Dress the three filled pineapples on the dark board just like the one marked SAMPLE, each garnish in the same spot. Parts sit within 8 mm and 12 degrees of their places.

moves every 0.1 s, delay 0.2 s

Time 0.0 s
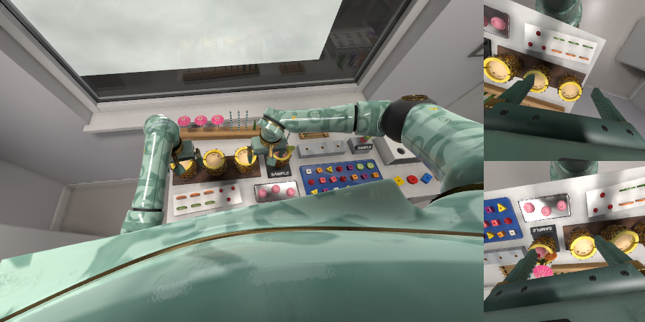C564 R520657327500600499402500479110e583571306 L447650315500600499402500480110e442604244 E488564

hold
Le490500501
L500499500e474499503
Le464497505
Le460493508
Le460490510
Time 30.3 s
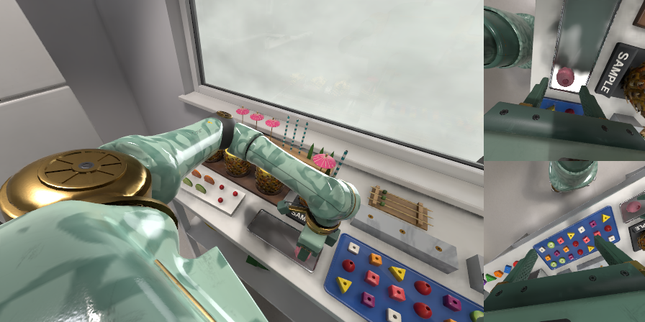C543 R586581241499600500437500578110e613526173 L541627298500600500558500581060e485562342 E552542

L499516503
L500519502
L500517500
L500510499
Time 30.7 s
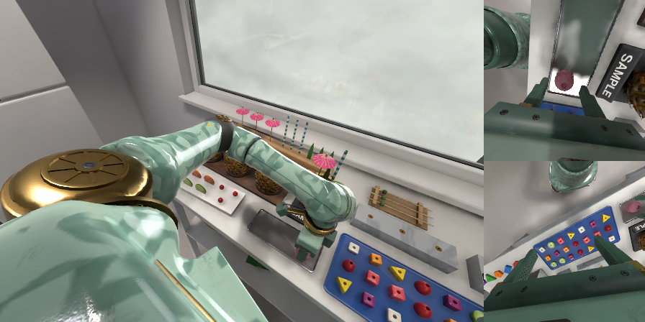C543 R586581241499600500437500578110e613526173 L541633299499600500558501581060e484565341 E552542

L499503499
hold
L500500500501500500476
hold
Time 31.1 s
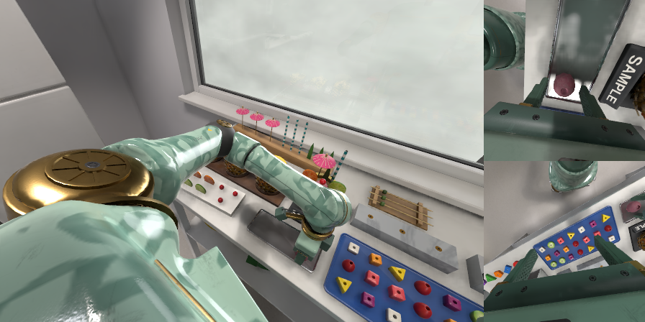C543 R586581241499600500437500578110e613526173 L541636299500600500558500581060e483567340 E552542

hold
hold
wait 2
L499491500
L497482503
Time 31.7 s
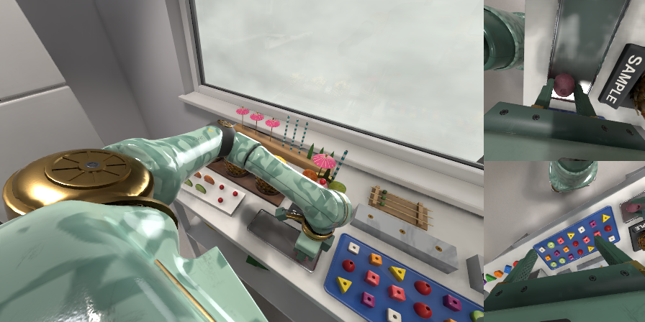C543 R586581241499600500437500578110e613526173 L541636299500600501558500581038e484567340 E552542

L488478515
L477479530
L470480538
L468480541
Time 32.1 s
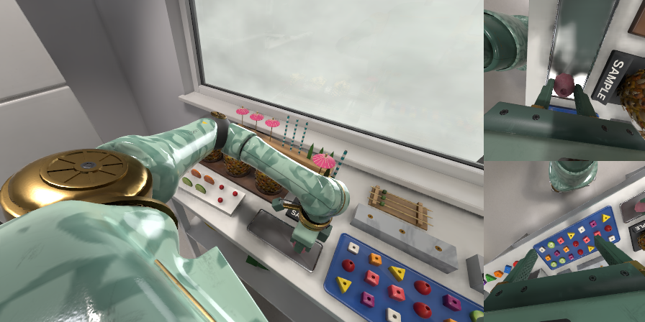C543 R586581241499600500437500578110e613526173 L536628305500600501558500581038e476561345 E552542

L468481541500500500500
L468481541
L468481542
L467481542
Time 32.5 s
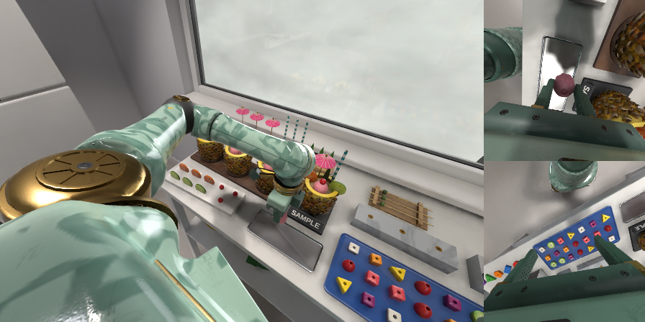C543 R586581241499600500437500578110e613526173 L522619323500600500558500581038e455553348 E552542

L467482542
L468482541
L468481541
L468481542
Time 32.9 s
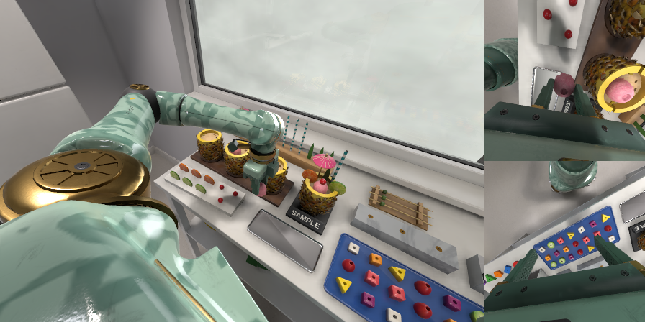C543 R586581241499600500437500578110e614526173 L508611342500600500558500581038e436546345 E552542

L468482542
L468483542
L467486543
L466489543501500500500
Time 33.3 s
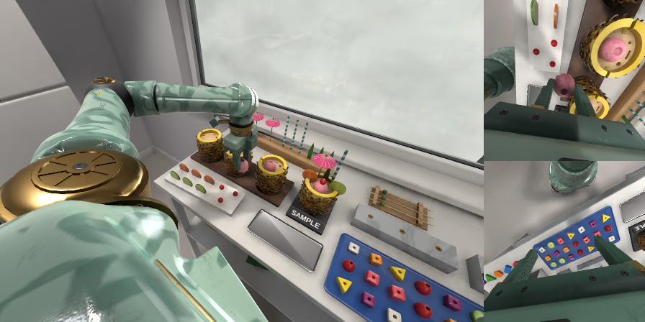C543 R586581241499600500437500578110e614526173 L494603360500600499558501581038e425542340 E552542

L466493543
L466496543
L466501544
L467504544
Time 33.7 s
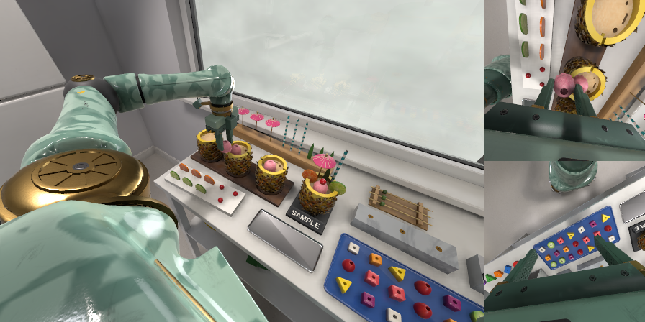C543 R586581241499600500437500578110e614526173 L479600379500600499558500581038e420540338 E552542

L468506543
L470506540
L477505530
L486504519
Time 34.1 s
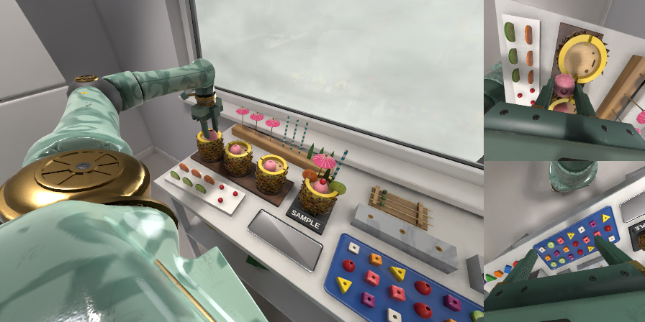C543 R586581241499600500437500578110e614526173 L465602397500600499558501581038e423541339 E552542

L494502509
hold
hold
hold
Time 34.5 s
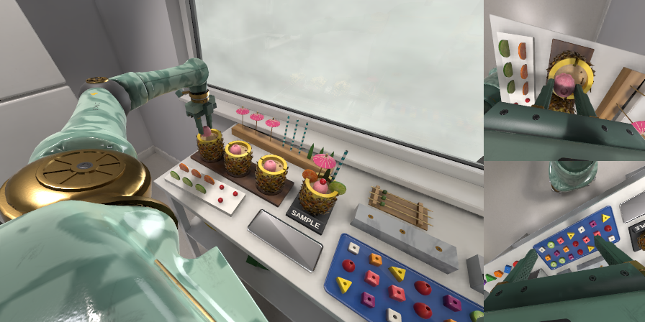C543 R586581241499600500437500578110e613526173 L461603403500600500558500581038e425542340 E552542

hold
L500506500
L500513500501501500500
L500516499
L500514499500500500510
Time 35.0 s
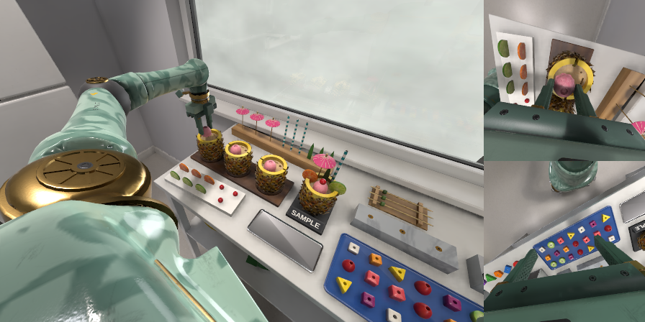C543 R586581241499600500437500578110e613526173 L461605403500600500558500581038e425543340 E552542

L500508499
L500503500
hold
hold
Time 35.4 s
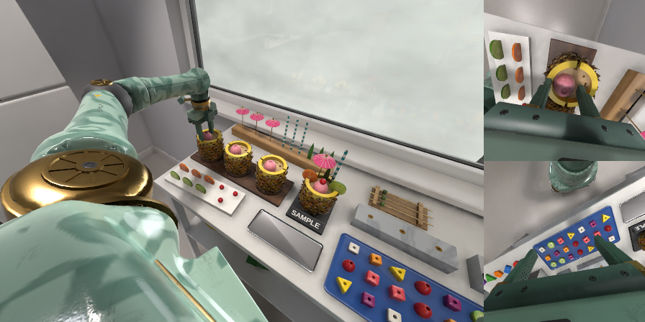C543 R586581241499600500437500578110e613526173 L461610402500600500559500581048e425543340 E552542

L499493500
L499484500
L500471499
L498465496500500500474
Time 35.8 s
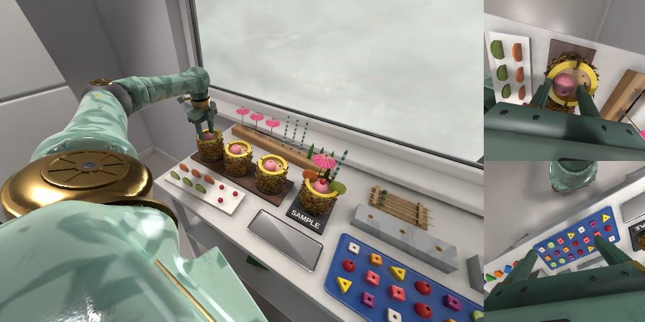C543 R586581241499600500437500578110e614526173 L461608403500600500559500581048e425543340 E552542

L490477485500499500500
L482497473499498500500
L481516466499497500500
L486528464500497500500
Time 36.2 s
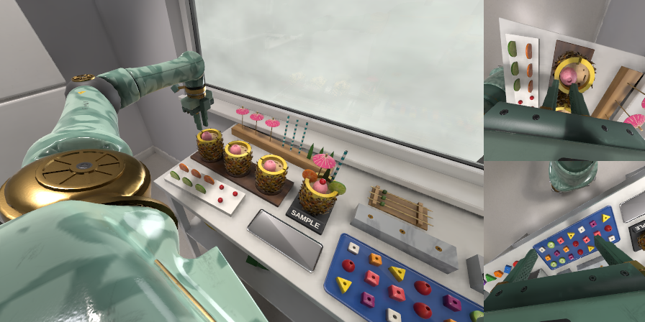C543 R586581241499600500437500578110e613526173 L457598397500600500558500582022e417539336 E552542

L492534465500497500500e479495484
L496536467499497500500e486498488
L497536469499497500500e490498491
L497533472e492499493
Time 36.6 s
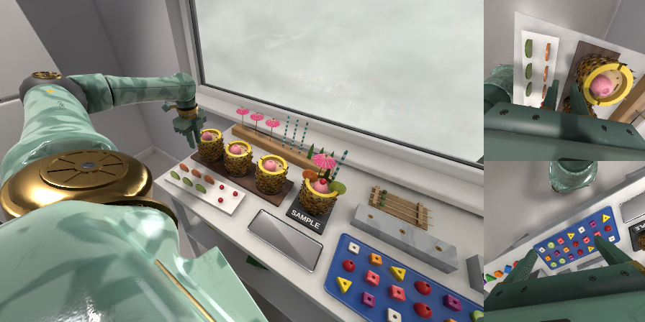C543 R586581241499600500437500578110e613526173 L453610383500600501554500584022e409536330 E552542

L497524479500498499500
L499514487
L499506493
hold
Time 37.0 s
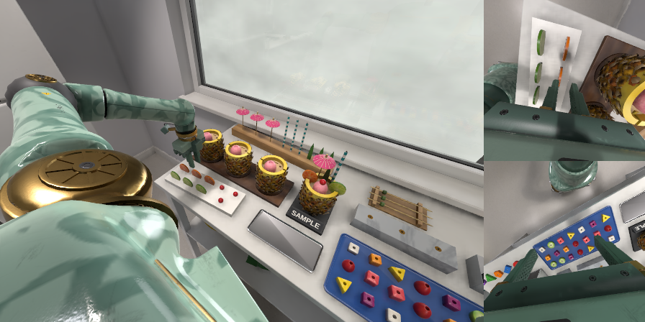C543 R586581241499600500437500578110e614526174 L452624373500600501551499586022e406536327 E552542

hold
L500500500
hold
L500504499
L499508498
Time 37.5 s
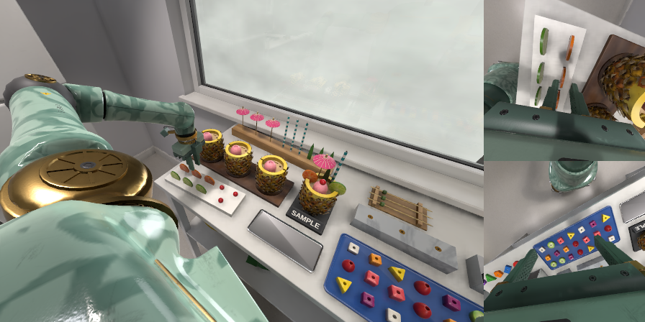C543 R586581241499600500437500578110e614526173 L452624372500600500551500586022e406536326 E552542

L499515498
L500519498
L501516499
L500511499
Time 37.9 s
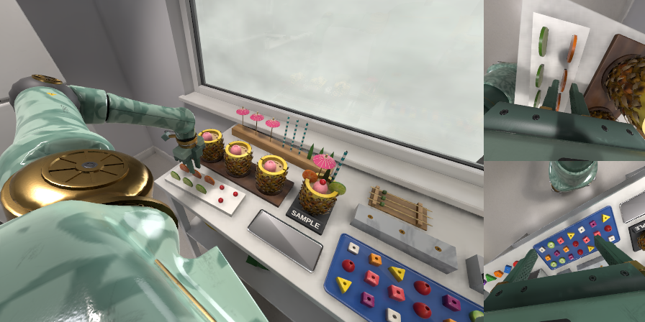C543 R586581241499600500437500578110e614526173 L452630371500600500551500586022e408537328 E552542

hold
L500501500
hold
L500500500500500500478
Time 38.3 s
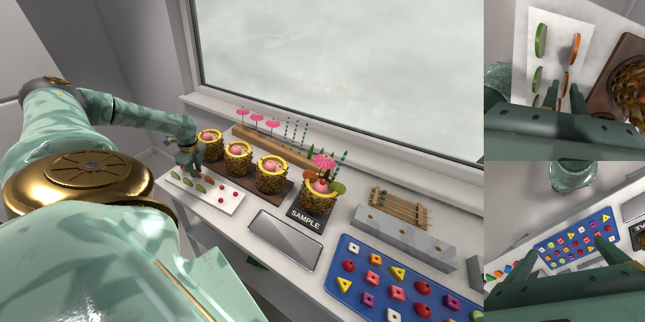C543 R586581241499600500437500578110e614526174 L452633371500600500551500586022e409538329 E552542

hold
hold
hold
hold
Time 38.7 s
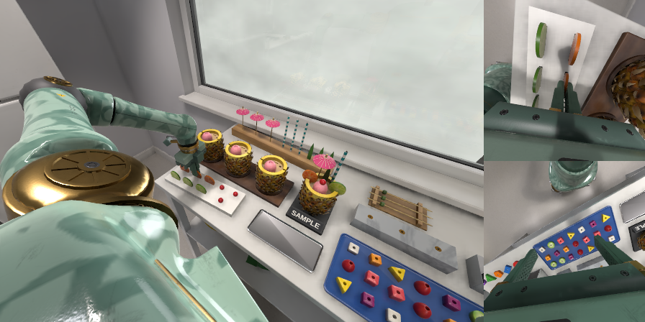C543 R586581241499600500437500578110e614526174 L452633371500600500551500586003e409538329 E552542

hold
L500492500
L500482500
L499468501
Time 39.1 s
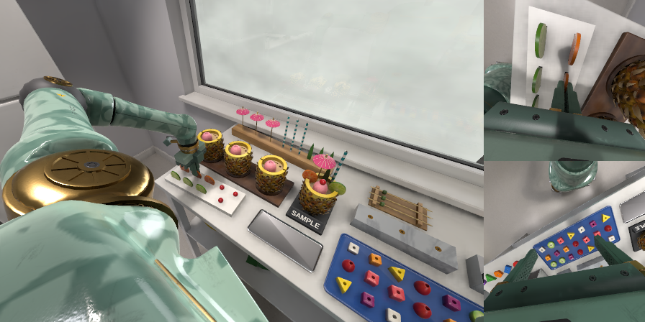C543 R586581241499600500437500578110e614526173 L452632371500600500551500586003e408538329 E552542

L499458505
L500457517499501500500
L502460529499502500500
L502465538500502501500
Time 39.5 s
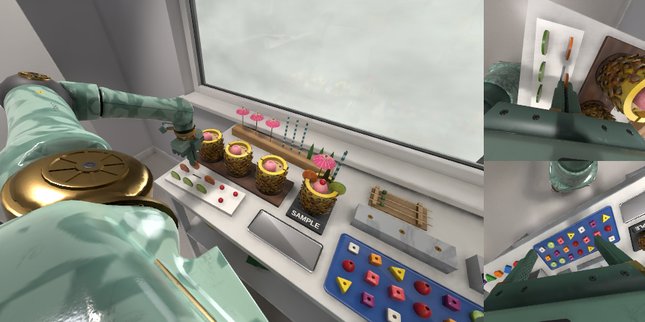C543 R586581241499600500437500578110e614526174 L452616375500600500552500586003e405535326 E552542

L502468542500503501500
L502469543500503500500
L502472543501503500500
L502484544501503500500
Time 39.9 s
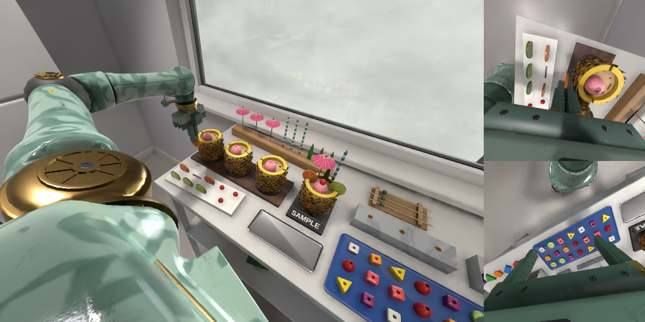C543 R586581241499600500437500578110e614526173 L453603390500600499555501584003e410537331 E552542

L502498541501503500500
L501509529501502501500
L500513516
L500508506
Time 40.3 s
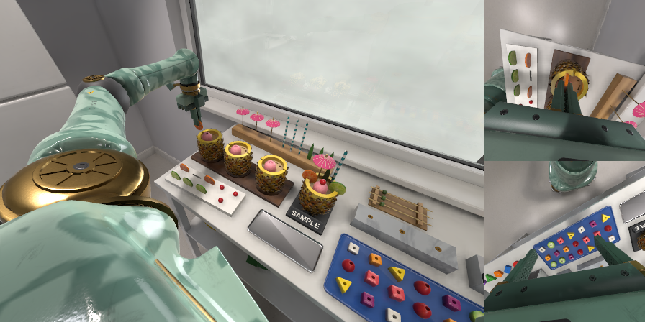C543 R586581241499600500437500578110e613526173 L454599408500600499559501581003e427542341 E552542

L500502501
L499500500501500500500
hold
hold
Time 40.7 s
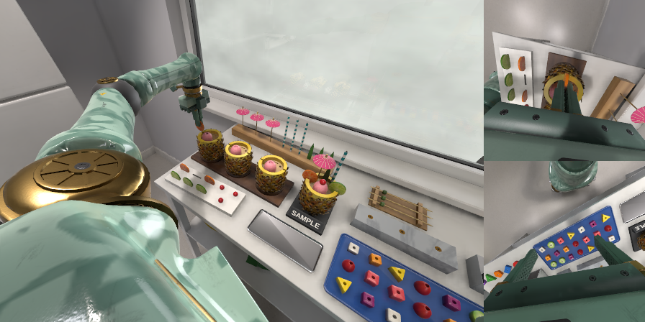C543 R586581241499600500437500578110e614526173 L454601410500600500559500581003e429543342 E552542

hold
L502502502
L504505504
L504507504
L502508502
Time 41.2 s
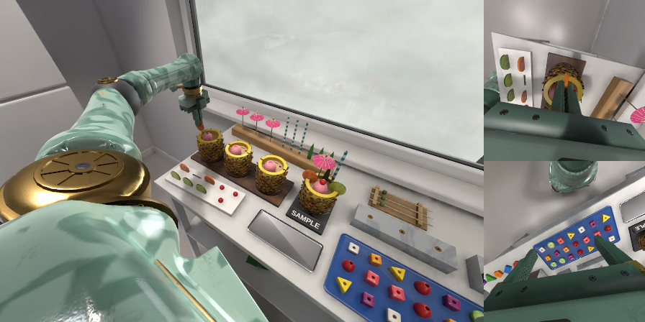C543 R586581241499600500437500578110e614526174 L454602411500600500559500581003e431543343 E552542

hold
L499501499
hold
hold
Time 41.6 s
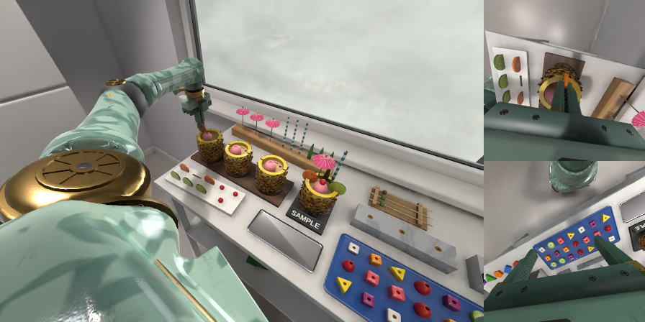C543 R586581241499600500437500578110e614526173 L455605412500600500559500581003e432544343 E552542

L500504500
L500508500500500500512
L500506500
hold
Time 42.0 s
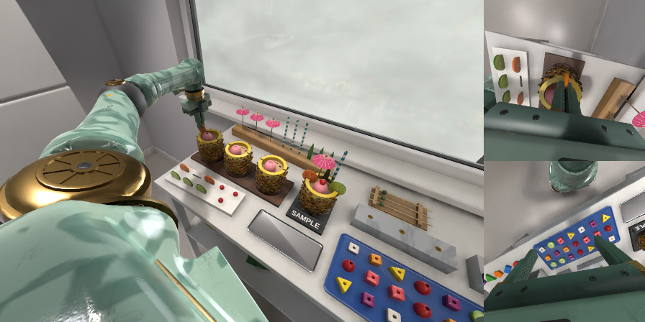C543 R586581241499600500437500578110e614526173 L455606412500600500559500581003e432545343 E552542

hold
hold
hold
L500492500
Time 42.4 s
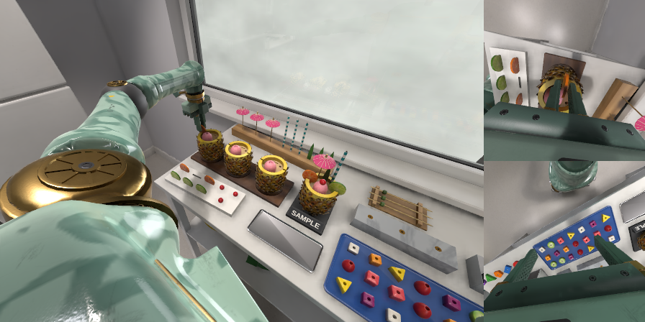C543 R586581241499600500437500578110e614526173 L455607412500600500559500581015e432545343 E552542

L500483499
L500470499
L498463497500500500506
L491481484500499500500
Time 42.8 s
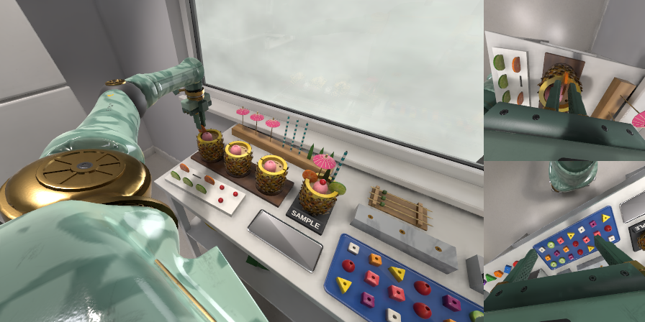C543 R586581241499600500437500578110e614526173 L455604412500600500559500581015e432544343 E552542

L484506470
L479522463499498500500
L479528461499497499500
L480529461e466491475
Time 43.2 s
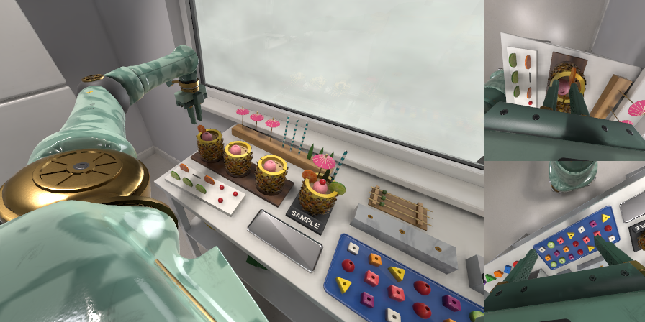C543 R586581241499600500437500578110e614526173 L450598403499600501558500582021e418539336 E552542

L479529461500498500500e471493476
L479530461499497500500
L479529462499497499500
L480528463
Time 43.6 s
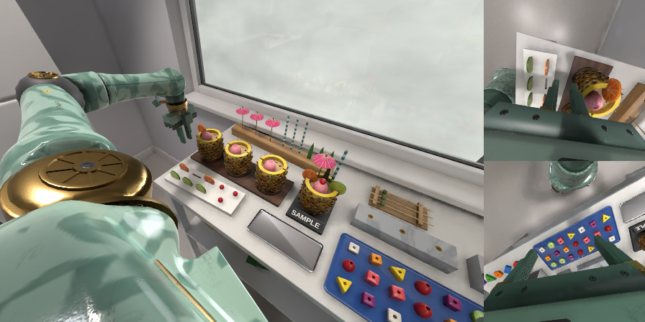C543 R586581241499600500437500578110e613526173 L441610387499600501554500584021e405535325 E552542

L482525466500498500500
L486519474
L492511484
L496505492
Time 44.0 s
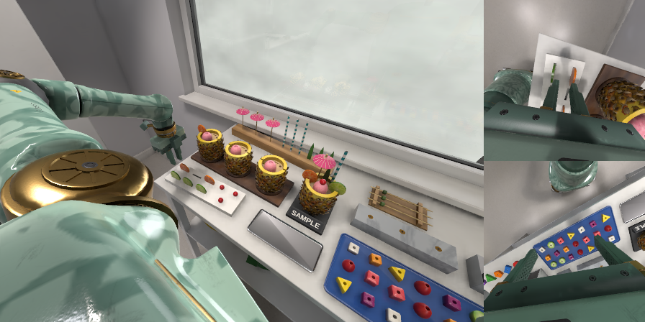C543 R586581241499600500437500578110e614526173 L433622371500600501552500586021e399531318 E552542

hold
hold
hold
hold
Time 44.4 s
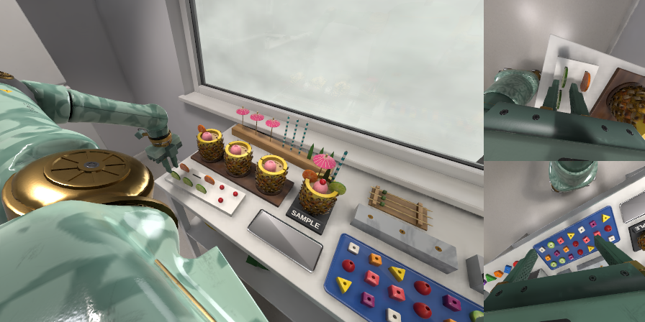C543 R586581241499600500437500578110e614526173 L432624368500600500551500586021e398531317 E552542

L500504500
L500509500500499500500
L500515501
L500518500
L501516500
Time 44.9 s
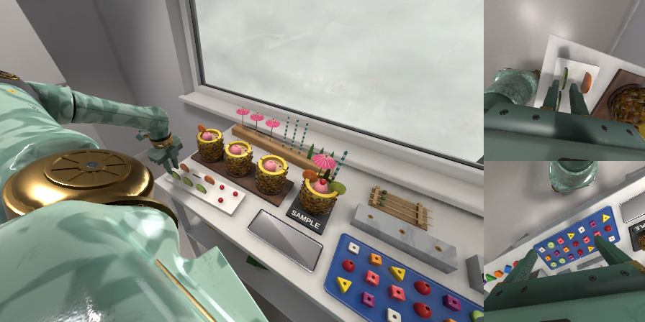C543 R586581241499600500437500578110e614526173 L432627369500600500551500586021e399531318 E552542

L500511500
L500505500
hold
hold
